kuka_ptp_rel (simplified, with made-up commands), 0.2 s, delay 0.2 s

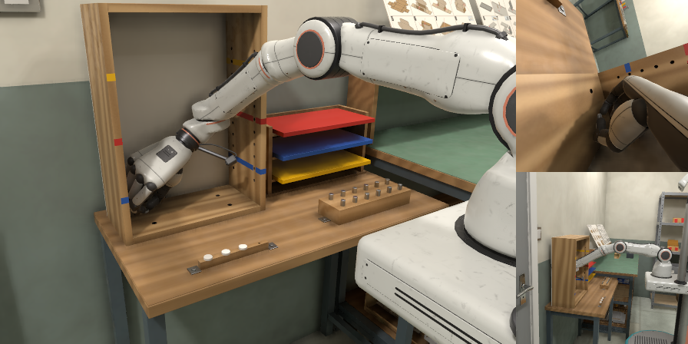R joints -9 77 45 -101 -75 50, 793 299 20, 39 31 -87, -50 86 9, 0, tips 24 50 155, 26 82 157, 9 62 100, -14 58 88, -30 56 80. Torso joints 515. Base. Camera -181 561 480, 80 -49 -35, -52 -85 0

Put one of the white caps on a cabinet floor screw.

GRIP(4.1)
SET_thumb({thumb_x 0.4, thumb_y -2.1, thumb_z 0.0})
SET_index({index_x 0.3, index_y 2.1, index_z 0.0})
